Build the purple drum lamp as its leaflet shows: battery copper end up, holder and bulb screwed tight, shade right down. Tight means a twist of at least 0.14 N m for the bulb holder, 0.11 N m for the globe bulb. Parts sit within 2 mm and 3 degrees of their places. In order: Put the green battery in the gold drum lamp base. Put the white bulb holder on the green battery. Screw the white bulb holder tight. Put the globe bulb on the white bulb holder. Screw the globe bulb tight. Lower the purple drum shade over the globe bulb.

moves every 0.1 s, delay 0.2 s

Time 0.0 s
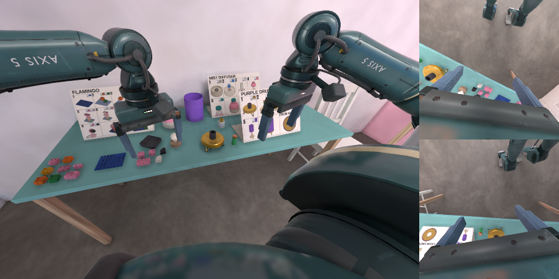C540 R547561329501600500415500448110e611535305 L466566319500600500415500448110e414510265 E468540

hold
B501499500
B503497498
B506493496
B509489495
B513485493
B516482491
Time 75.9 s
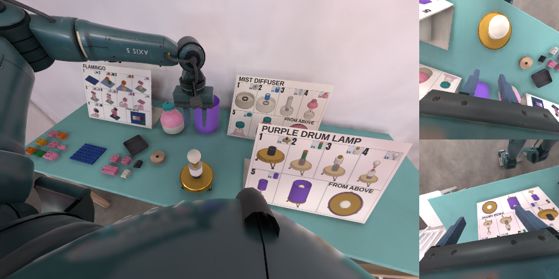C548 R604558266500600499403500525110e632532203 L489586344500600499400500499042e418517319 E514549

L502514548501456500500
L502513548501456500500
L502512550501457500500
L503511549501460500500
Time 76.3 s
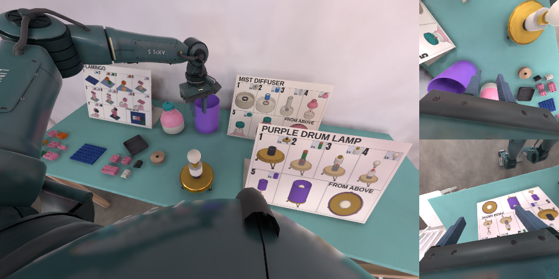C548 R604558266500600499403500525110e632532203 L490591364500600500420500440034e427521323 E514549

L503510546501463500500
L502507535501472500500
L501504518501486500500
hold
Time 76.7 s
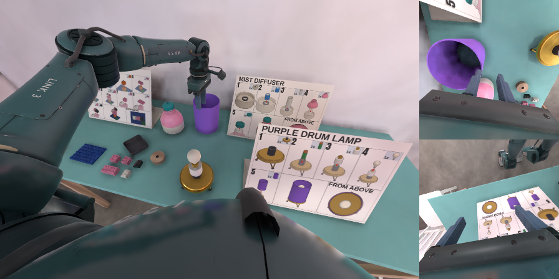C548 R604558266500600499403500525110e632532203 L491595384500600499465500406034e442528326 E514549

hold
hold
hold
hold
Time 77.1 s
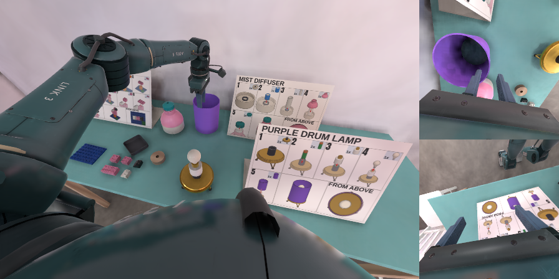C548 R604558266500600499403500525110e632532203 L492596386500600500471500404034e446530327 E514549

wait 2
L501517500500500500494
L502532500500500500490
L501537500e508515501
L501528500e507512500
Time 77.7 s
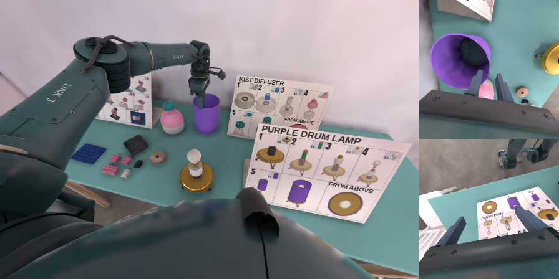C548 R604558266500600499403500525110e632532203 L492600386500600500471500404026e446531327 E514549

L500516500
L500506500500500500500
hold
L501500499500500500476
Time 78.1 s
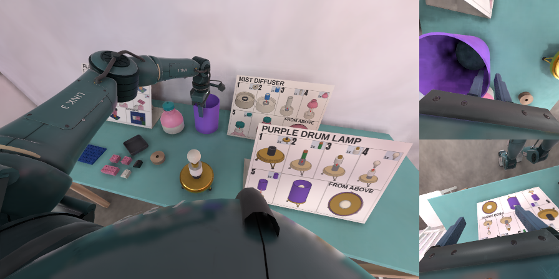C548 R604558266500600499403500525110e632532203 L492610386500600500471500404024e449537327 E514549

hold
hold
hold
hold
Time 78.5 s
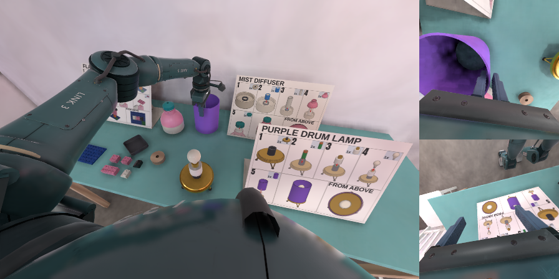C548 R604558266500600499403500525110e632532203 L492610386500600500471500404010e449537327 E514549

hold
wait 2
L500482496500497500500
L500463490500493500500
L501451479501490500500
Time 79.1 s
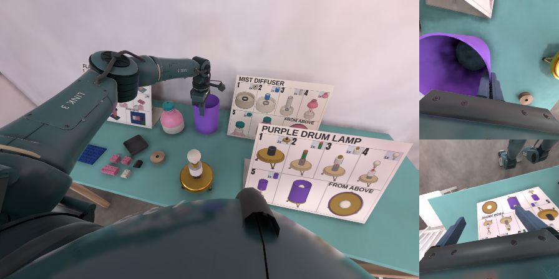C548 R604558266500600499403500525110e632532203 L492610386500600500471500404003e449537327 E514549

L501452467500490500500
L501453460499491500500
L501454458499491499500
L502455456500490499500
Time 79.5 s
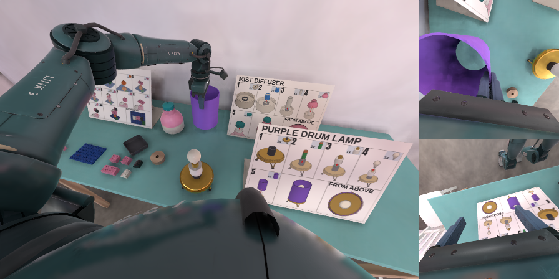C548 R604558266500600499403500525110e632532203 L492593378500600501483501401003e439524326 E514549

L501456456500490500500e480468485
L501456455499490500500e484468484
L501456455499490500500
L502458453499489500500
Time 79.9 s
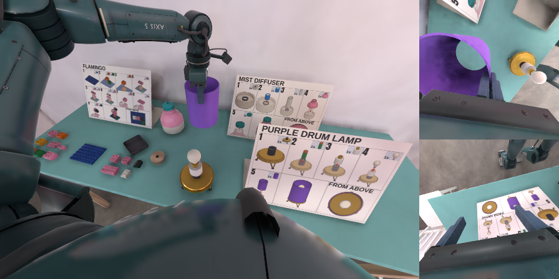C548 R604558266500600499403500525110e632532203 L493574360500600501497501400003e429511320 E514549

L502462451500489500500
L502469447500489500500
L502475443499489500500e490478481
L502484441499489500500e492480482
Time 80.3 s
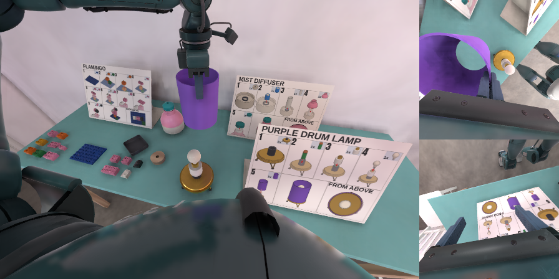C548 R604558266500600499403500525110e632531202 L493558341500600501512501401003e423500313 E514549

L502493440499489500500e494483483
L502504440500488500500e497485486
L502511446500487500500e501487489
L501510467499492500500e502492494
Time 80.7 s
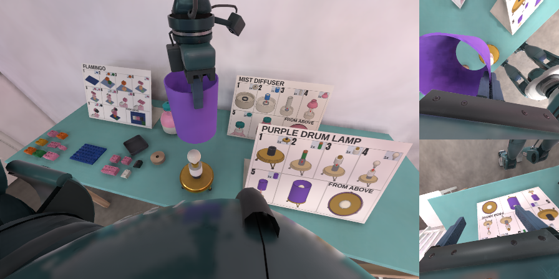C548 R604558266500600499403500525110e632532203 L493550317500600500528500404003e419491306 E514549

L501504488499497500500
hold
hold
hold
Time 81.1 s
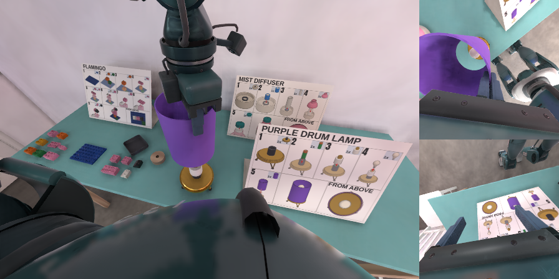C548 R604558266500600499403500525110e632532203 L493554302500600500539500408003e419488303 E514549

hold
L500516500
L500532500501500501500
L500544500
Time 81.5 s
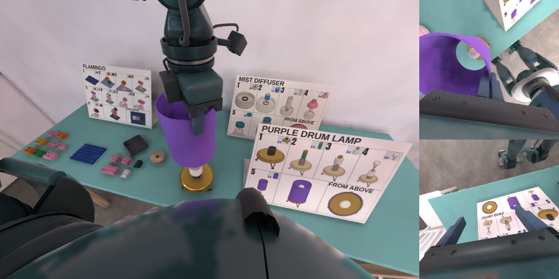C548 R604558266500600499403500525110e632532203 L494554302500600500539500408003e419488302 E514549

L500546500
L500548500e513512515
L500548500500500500500e516512515
L500548500e518514515
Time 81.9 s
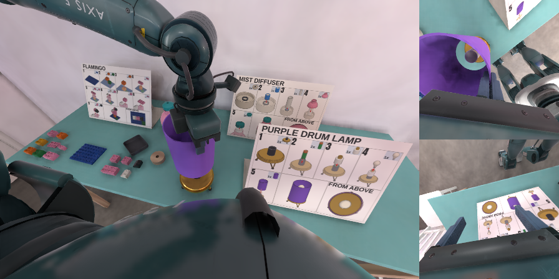C548 R604558266500600499403500525110e632532203 L494573302499600500539501408003e423492308 E514549

L499546499e518516515
L499528500e511510509
L500509500
hold
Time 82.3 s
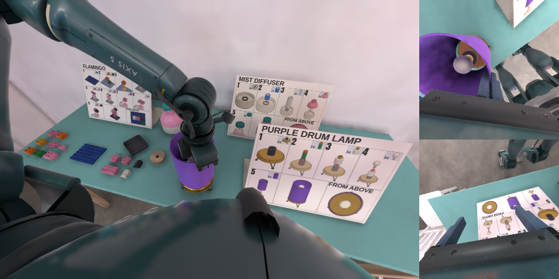C548 R604558266500600499403500525110e631532202 L493592302499600500539500408003e430499314 E514549

hold
L500504500
L500508500
L500509500
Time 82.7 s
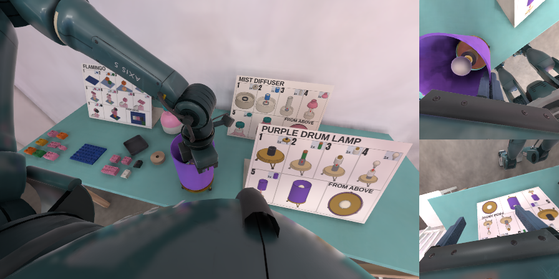C548 R604558266500600499403500525110e631531202 L494593302499600500539501408003e431499315 E514549

L501507501
L500507500
L500507500
hold
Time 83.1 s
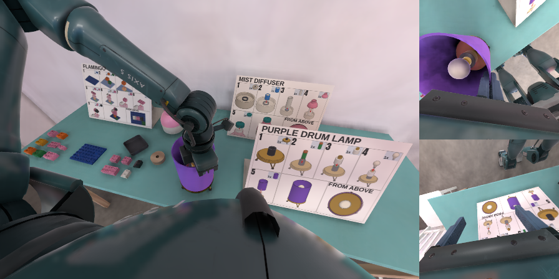C548 R604558266500600499403500525110e632531202 L494597302499600500539501408003e432501316 E514549

hold
hold
L500502500500500500521
hold
hold
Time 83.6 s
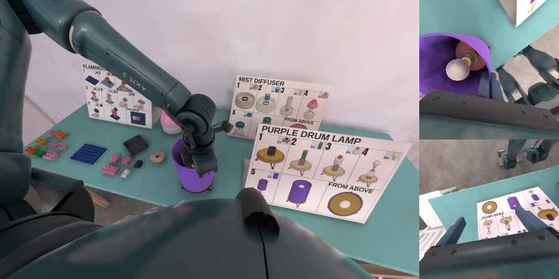C548 R604558266500600499403500525110e632531203 L494598302499600500539501408003e433502317 E514549

hold
hold
hold
L500492500
L500480500
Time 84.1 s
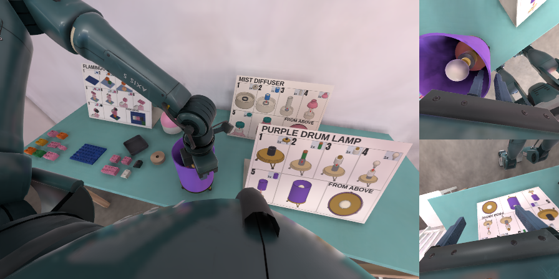C548 R604558266500600499403500525110e632531202 L494598302499600500539501408024e433502317 E514549

L500469500500500500513
L500464499
L500461500500500500539e486484486
L500458500e486484484
